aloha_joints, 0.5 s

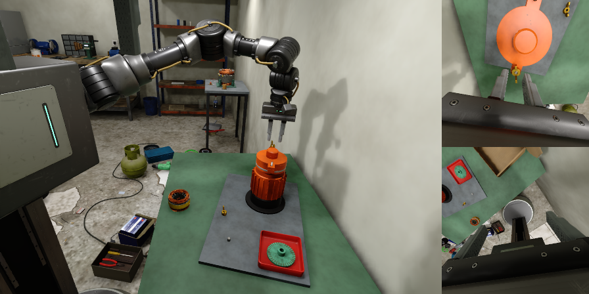R joints 167 -6 -146 82 -25 84 -171, 452 -65 1354, 0 0 -100, 0 -100 0, 110. L joints 125 50 -139 70 -78 27 24, 535 569 1030, 0 0 -100, -98 -19 0, 28. Torso joints 720. Base. Camera 647 -216 1372, -33 83 -45, 92 39 4
[2.186, 0.879, -2.423, 1.225, -1.367, 0.472, 0.424, 0.25, 2.909, -0.098, -2.556, 1.424, -0.441, 1.460, -2.990, 1.00, 0.720, 0.000, 0.000, 0.000]

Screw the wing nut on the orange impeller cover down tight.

[2.196, 0.886, -2.433, 1.231, -1.364, 0.473, 0.420, 0.31, 2.911, -0.099, -2.555, 1.425, -0.442, 1.459, -2.989, 1.00, 0.720, 0.000, 0.000, 0.000]
